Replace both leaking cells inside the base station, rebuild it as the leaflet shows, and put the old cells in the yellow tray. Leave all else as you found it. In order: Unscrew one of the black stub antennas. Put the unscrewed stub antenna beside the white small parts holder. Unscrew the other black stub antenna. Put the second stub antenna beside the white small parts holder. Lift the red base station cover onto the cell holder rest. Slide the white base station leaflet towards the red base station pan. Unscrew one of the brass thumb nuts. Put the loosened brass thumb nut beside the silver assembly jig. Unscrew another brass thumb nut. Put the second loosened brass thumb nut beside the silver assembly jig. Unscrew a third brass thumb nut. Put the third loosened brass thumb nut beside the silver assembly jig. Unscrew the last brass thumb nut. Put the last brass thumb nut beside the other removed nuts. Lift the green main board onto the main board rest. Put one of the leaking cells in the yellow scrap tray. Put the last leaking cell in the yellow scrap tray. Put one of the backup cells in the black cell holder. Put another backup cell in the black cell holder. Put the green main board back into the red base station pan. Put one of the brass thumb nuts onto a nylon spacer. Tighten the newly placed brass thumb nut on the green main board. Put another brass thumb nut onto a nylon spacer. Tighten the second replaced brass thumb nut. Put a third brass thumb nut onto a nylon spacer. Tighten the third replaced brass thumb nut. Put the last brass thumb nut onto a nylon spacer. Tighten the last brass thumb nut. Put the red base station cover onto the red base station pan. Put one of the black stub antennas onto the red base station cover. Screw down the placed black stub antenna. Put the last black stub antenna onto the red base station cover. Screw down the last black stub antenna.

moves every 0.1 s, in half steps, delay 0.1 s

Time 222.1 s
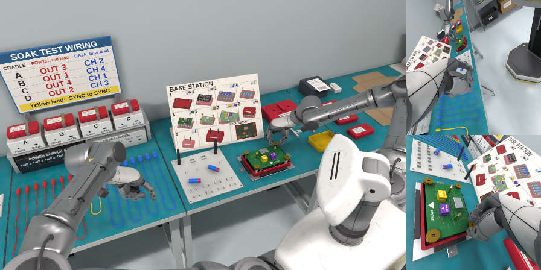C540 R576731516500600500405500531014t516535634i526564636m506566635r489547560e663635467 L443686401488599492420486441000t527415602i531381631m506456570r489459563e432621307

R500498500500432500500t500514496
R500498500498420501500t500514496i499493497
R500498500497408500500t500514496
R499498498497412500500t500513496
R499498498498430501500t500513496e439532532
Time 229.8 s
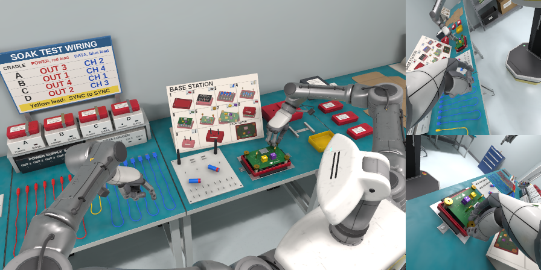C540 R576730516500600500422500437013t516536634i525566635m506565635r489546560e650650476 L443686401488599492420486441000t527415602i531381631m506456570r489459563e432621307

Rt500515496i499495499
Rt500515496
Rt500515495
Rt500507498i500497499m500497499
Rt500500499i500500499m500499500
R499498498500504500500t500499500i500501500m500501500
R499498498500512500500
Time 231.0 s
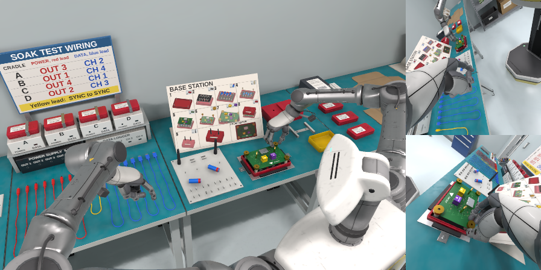C540 R576731516502600499400502491024t515531634i526571635m506570635r489546560e661643470 L443686401488599492420486441000t527415602i531381631m506456570r489459563e432621306

R499496498502572503500m500501500r500499505
R500498497502558503500i500499500r500497507
R499498496501552502500m501501500r500498507
R499500493501556502500r500499505e524524492
R499500493501564502500t500501500r500500504e535558493
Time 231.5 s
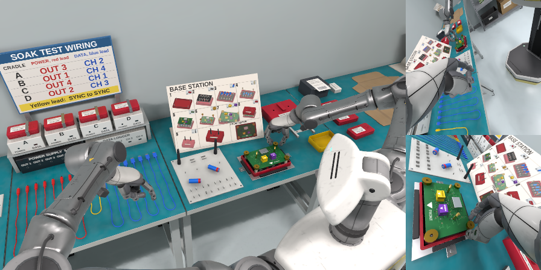C540 R576730516501600499411502545026t515529634i526571635m507572635r489543569e666638466 L443686401488599492420486441000t527415602i531381631m506456570r489459563e432621307

R502500499501570502500
R501498502503580500500
R499498498503590500500
R499498498503598500500
R500498500503600500500
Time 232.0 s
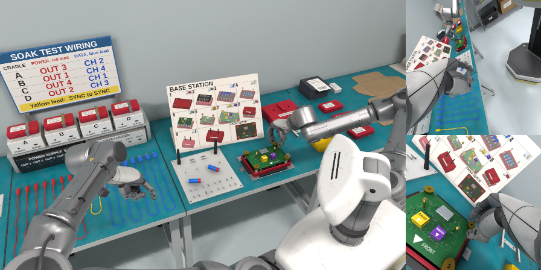C540 R576730516500600499465501594025t515530634i526571635m507572635r489543571e666649468 L443686401488599492420486441000t527415602i531381631m506456570r489459563e432621307

R500498500502602499500
R500498497500600497500
R500498497500582497500e423512534
R499496498502558496500
R502496499502532496500
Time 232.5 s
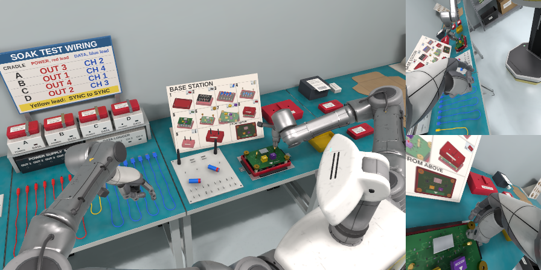C540 R576730516499600500540500592025t515530634i526571635m507572635r489543571e651653476 L443686401488599492420486441000t527415602i531381631m506456570r489459563e432621307

R502498499500514497500
hold
hold
R503498498t500501500i500501500m500499500
Rt501505500i500497500m500496500
Rt501505500i500496500m500495500
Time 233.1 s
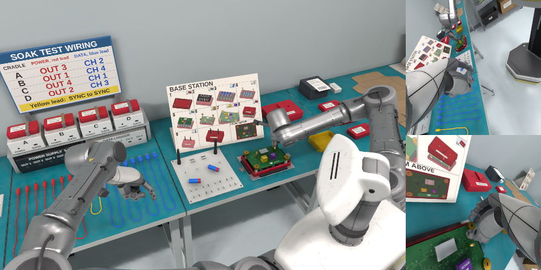C540 R576730516500600500545500589025t515531634i526571635m507571635r489543571e649653477 L443686401488599492420486441000t527415602i531381631m506456570r489459563e432621307

R502498499500498500500t501505500m500495500
Rt500500499i500496500m500495500
R502500499i500496500m500495500
Ri500496500m500500499
R500500497500498500500t500502500i500501500m500499499
R500498497500488500500t501508498i499499499m499496498r500500499
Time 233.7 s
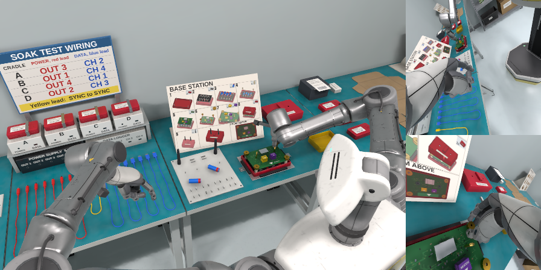C540 R576730516500600500545500590018t515531634i526565635m507565636r489543571e649653477 L443686401488599492420486441000t527415602i531381631m506456570r489459563e432621307

R502498499500474500500t501513497i499496498m499493498r500500497
R502498499500454500500t501510497
R502498499498436501500t501510498i499495499r500500497
R502498499500418503500t501511497i499495499r500500497e562486469
R502498499500406503500t501512497i499494498r500500497
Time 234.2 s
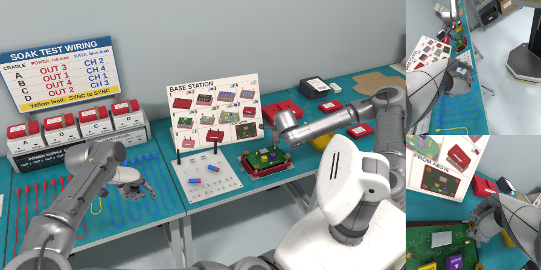C540 R576730516501600499508501600015t516534634i525566635m506564635r489544568e660651472 L443686401488599492420486441000t527415602i531381631m506456570r489459563e432621307

R503498498500402503500t501513496i499493498m500494498r500501497
R503498498500402503500t500513496r500501497
R503498498500402503500t500513496r500501497
R500498497500406503500t500512496m500494497r500501497e503460490
R502498499500418503500t500512496
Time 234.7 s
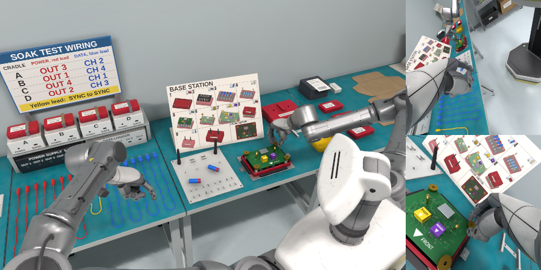C540 R576730516501600500435501576014t516535634i526566635m506564635r489545563e670648466 L443686401488599492420486441000t527415602i531381631m506456570r489459563e432621307

R502498499500434503500t500512497r500501498
R503498500500444500500t500512497r500501499
R503498500500442500500t500512497e477506516
R502498499499434498500t500512496e485544519
R500498497499428498500t499512496
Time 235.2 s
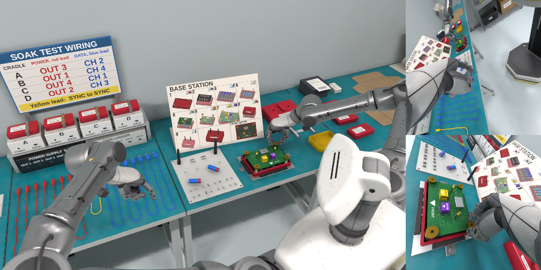C540 R576730516500600501403500524014t516535634i526566635m506564635r489546560e666640467 L443686401488599492420486441000t527415602i531381631m506456570r489459563e432621307

R500498497497418500500t499512496
R500498497497408500500t499512497
R500498497497414500500t499512497
R500498497499428498500t499512496
R500498497499454498500t499512496m500495498
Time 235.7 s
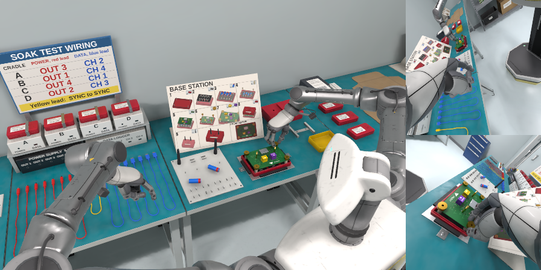C540 R576730516499600500414500448014t516534634i526566635m506564635r489546560e654654475 L443686401488599492420486441000t527415602i531381631m506456570r489459563e432621307

Rt499512496
R502498496499496498500t499512496
Rt499512496
Rt499512496
Rt499512496
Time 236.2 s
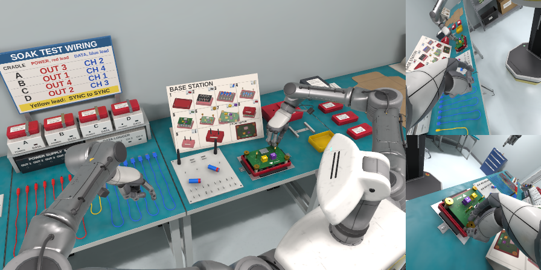C540 R576730516500600500423500436014t516534634i526565635m507564635r489546560e652655476 L443686401488599492420486441000t527415602i531381631m506456570r489459563e432621307

Rt498512497
Rt498512497
Rt498512497
R502492499t498513496
R502486499t498513496
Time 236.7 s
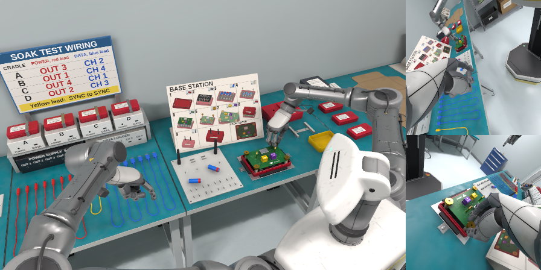C540 R576730516500600500423500436014t516534634i526565635m507564635r489546560e652655476 L443686401488599492420486441000t527415602i531381631m506456570r489459563e432621307

R500486497t498512496
Rt498512496
Rt498512496
Rt498512497
Rt498512497i499492497
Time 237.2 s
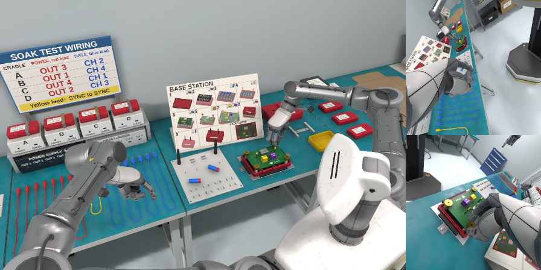C540 R576728516500600500423500436014t516534634i526565635m507564635r489546560e652654476 L443686401488599492420486441000t527415602i531381631m506456570r489459563e432621307

R502498499t498512497m500496499
Rt497511497i498493498
R502482499500506500500t497508498i498495499m500498500
R502458499500516500500t497508498m500498499
R521450507501540502500t497508498i499494498e541466478
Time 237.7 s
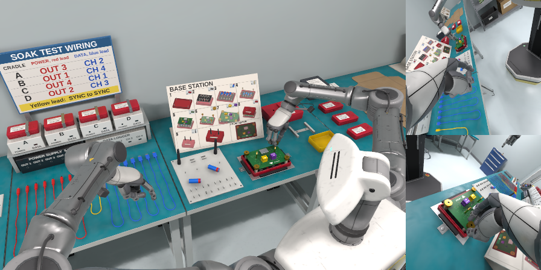C540 R576726516500600500421500439015t516534634i525565635m507564636r489546560e654653475 L443686401488599492420486441000t527415602i531381631m506456570r489459563e432621307

R546460517501564502500t497509498e565456463
R568488526500574500500t497510497m500497499
R573518529500574500500t497512497m500496499
R557552522500556500500t497513496i499493497m500496498
R530574510501528502500t497513496
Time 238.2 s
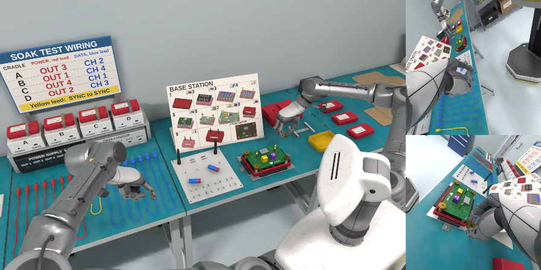C540 R590723522500600500400500490014t516534634i526565635m507564636r489546560e670646466 L443686401488599492420486441000t527415602i531381631m506456570r489459563e432621307

R508574501t497512496
R502560499502502499500t497512496
R502540499t497512496
R500526497t496509497i499494498m500497499
R500516497t496508498
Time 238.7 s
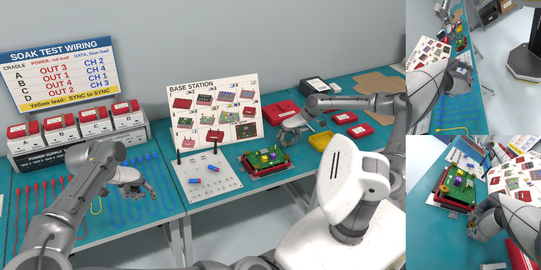C540 R592739523500600500400500498014t516534634i526565635m507564635r489546560e669652467 L443686401488599492420486441000t527415602i531381631m506456570r489459563e432621307

Rt496508498
Rt496508498
Rt496509498i499495499m500498500
Rt496508498i499496499
R502498499t498504499i499498499m500499499
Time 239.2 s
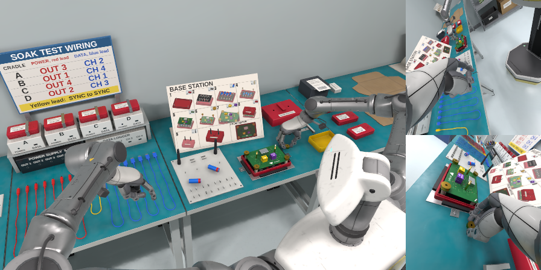C540 R591740523500600500400501498015t516533634i526565635m507564635r489546560e669652467 L443686401488599492420486441000t527415602i531381631m506456570r489459563e432621307

Rt500499500i500500499m500500499
R500496497
R500494497t500499500i500501500m500501500
R500476497e499486498
R499452498t500498499i500502500m500503500e500480497
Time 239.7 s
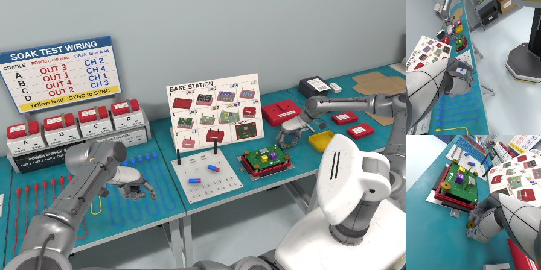C540 R592739523501600500400501498018t515531634i526566634m507565635r489546560e669651467 L443686401488599492420486441000t527415602i531381631m506456570r489459563e432621307

R487430493t499495499i500506500m500507500r500499502e501470494
R467422483t499495500i500506501m500509500r500499505
R443424476500516500500t500497501i500505501r500499506
R424438468500538500500r500499506
R430460468500554500500r500499505
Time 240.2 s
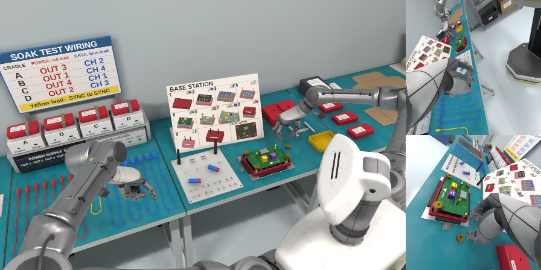C540 R583722519501600500400501506031t515527634i526573635m507574635r489545566e669642465 L443686401488599492420486441000t527415602i531381631m506456570r489459563e432621307

R448480475501562502500r500499504
R461492479501564502500
R464496480501568502500
R462500481501574502500r500500501
R459500483502580503500
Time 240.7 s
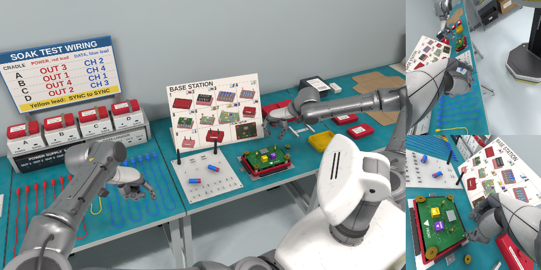C540 R571718514502600499419502559031t515527634i526574635m507574635r489544571e668642466 L443686401488599492420486441000t527415602i531381631m506456570r489459563e432621307

R455502481501588502500
R454500480503596500500
R453500478502598499500
R453500478502598499500e372518551
R453502478500600497500e357512545
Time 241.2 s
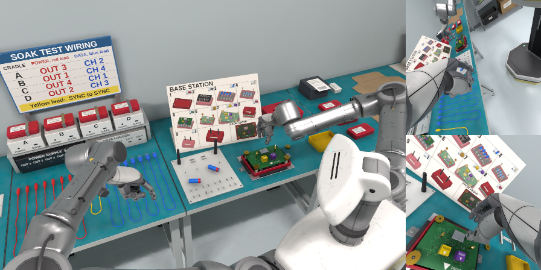C540 R559718509499600499488501599031t515527634i526574635m507574635r489544571e647649477 L443686401488599492420486441000t527415602i531381631m506456570r489459563e432621307

R453500478500600497500e355512534
R453500478499598496500e353508523
R454506477499596496500e351474507
R457516477499592496500e353450493
R465526481499580496500e368452483
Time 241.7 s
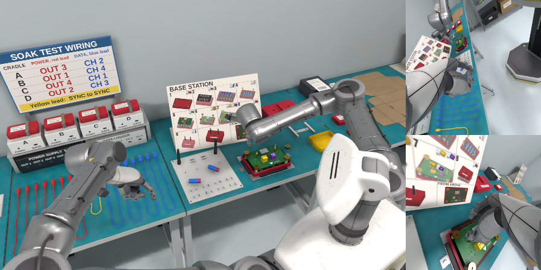C540 R547719505499600499563501578031t515527634i526574635m507575635r489544571e619648482 L443686401488599492420485441000t527415602i531381631m506456570r489459563e432621307

R479540489500548497500e411478486
R495548496e455506494
R504542499
R506530498
R502514499
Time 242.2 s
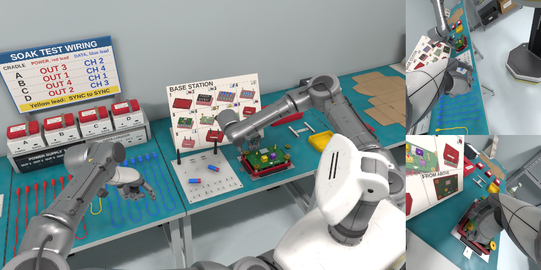C540 R542730503500600500587500549031t515527634i526574635m507574635r489544571e600644480 L443686401488599492420486441000t527415602i531381631m506456570r489459563e432621307

hold
hold
hold
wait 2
R504498499t500502500i500499500
R507498499t501505500i500496500m500496500
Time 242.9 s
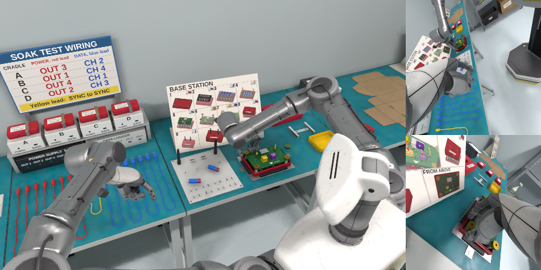C540 R542731503500600500587500550031t515527634i526574635m507574635r489544571e600645480 L443686401488599492420486441000t527415602i531381631m506456570r489459563e432621306

Rt501506500i500495500
Rt501505500i500495500m500496500
Rt501505500i500495500m500496500
R502500499500498500500t500500499i500495500m500496500
Rt500499500i500495500m500496500
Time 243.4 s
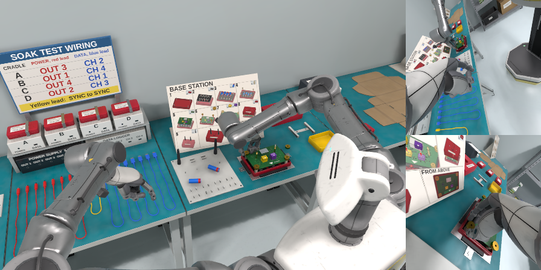C540 R543731503500600500587500550019t516533635i526567636m507569635r489544571e600645480 L443686401488599492420486441000t527415602i531381631m506456570r489459563e432621307

R503500500498496501500i499499500m500496501
R502498499498486501500m500496500
R503498498500472500500m500495500
R502498499500466500500t501508498i499495498m500497498
R502498499500466500500t502519495i499489497m499492496r500500497
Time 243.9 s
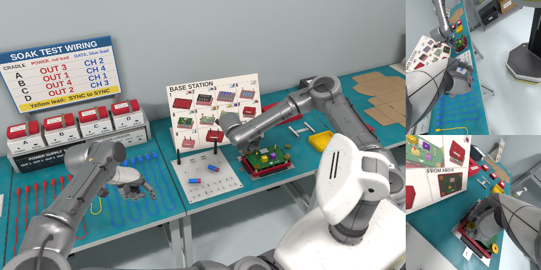C540 R543731503501600499579500561017t515532635i525566636m507564636r489544571e604644481 L443686401488599492420486441000t527415602i531381631m506456570r489459563e432621307

R502498499501466502500t503528490i498484495m499488494
R502498499501464502500t503529488i497484494m499487493r500500497
R504498499500464500500t503529488i496484493m500486493r500500497e521494501
R504498499500468500500t503528489i496483494r500500497
R504498499500480500500t502525490i497484494m500488494r500500497
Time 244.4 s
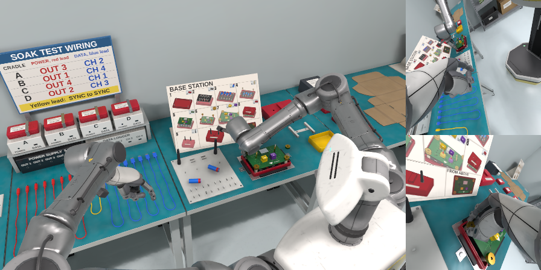C540 R543731503501600500556500583012t516535634i525564636m506562635r489544567e609643481 L443686401488599492420486441000t527415602i531381631m506456570r489459563e432621307

Rt502527489r500501497
R502498499t503529489i497483494m499487494r500501497
Rt503529489r500501497
R502498499498498501500t502526490i497484494m499489495r500501497
R503498500498488501500t501523492i497486495m500490496
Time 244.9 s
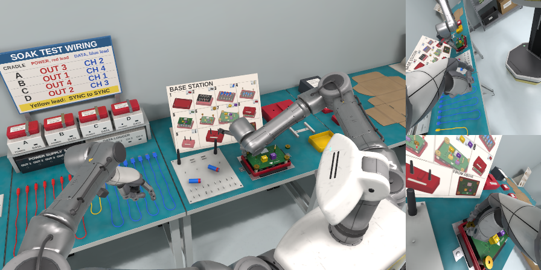C540 R543731503501600500551500586012t516535634i526564636m506563635r489545562e610642481 L443686401488599492420486441000t527415602i531381631m506456570r489459563e432621307

R503498500500474500500t501520493i498487495m500491496r500501499
R503498500501454502500t500513497i498491497m500494498r500501499
R503498500501436502500t500512497i498492497m500495498e553494500
R503498498498416501500t500513496
R503500498498400501500t500515495i498492497e588496493
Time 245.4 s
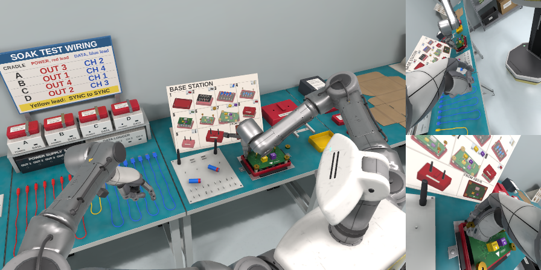C540 R543731503501600500515500599013t516534635i526564636m506563635r489547560e622641481 L443686401488599492420486441000t527415602i531381631m506456570r489459563e432621307

R504500499498394501500t500516495i498491497m500494497
R504498499500392503500t500516495i498490497e585496485
R504498499500392503500t500515495
R503498498500392503500t500515496
R503500498498398501500t500514495e503456488
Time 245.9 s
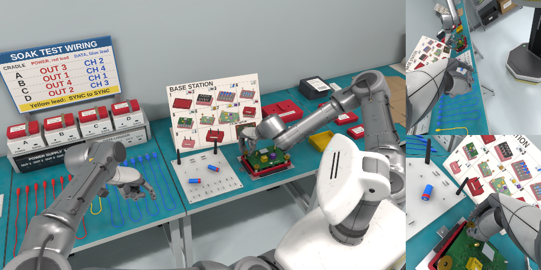C540 R543731503502600501428501570013t516535634i526564636m506563635r489547560e641639477 L443686401488599492420486441000t527415602i531381631m506456570r489459563e432621307

R502502496497404502500t500514496
R500500497497428502500t500514496
R502498499500458503500t500513496m500494498
R496492505502478503500t500514496m500493498e443462491
R496492505501484502500t500514496e472492499
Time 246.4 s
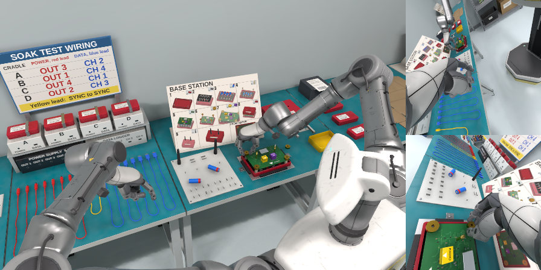C540 R543731503500600500401500515013t516534634i526563636m506563635r489547560e629623475 L443687401488599492420486441000t527415602i531381631m506456570r489459563e432621307

R504498499499484498500t500515496e486508505
R508500497498482497500t500516495i498492497m500496498
R506500498499482498500t500515495e488506504
R503498498500482500500t500514495i498490496m500494497
R503498498500484500500t500514496e489512506
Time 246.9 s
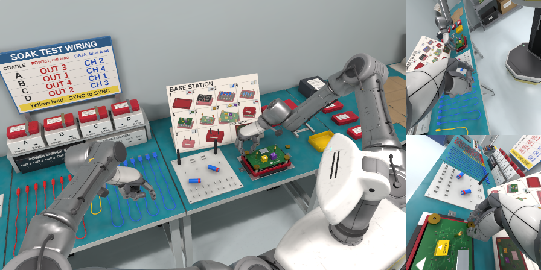C540 R543731503500600501400500498013t516535634i526564636m506563636r489547560e625623475 L443686401488599492420486441000t527415602i531381631m506456570r489459563e432621307

R502498499500484500500t500514496
R503498500500482500500t500514496
R503498500500482500500t500514496
R502498499500472500500t499514496e483518508
R500498497498440501500t499514496e481544518
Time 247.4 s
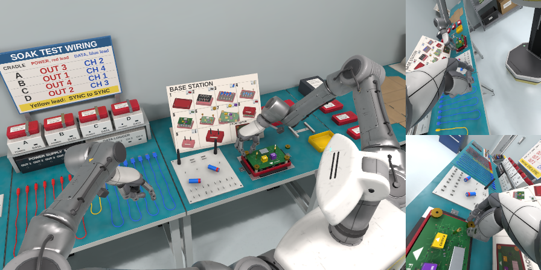C540 R543731503500600501402500481013t516534634i527564636m506563635r489547560e623625476 L443686401488599492420486441000t527415602i531381631m506456570r489459563e432621306

R502498499498410501500t500514496e470572526
R503498500499394498500t500515496e458590527
R503498500500392497500t500515496m500495498e446596524
R503500500500394497500t500514496
R503500498499392498500t499514496e408568505
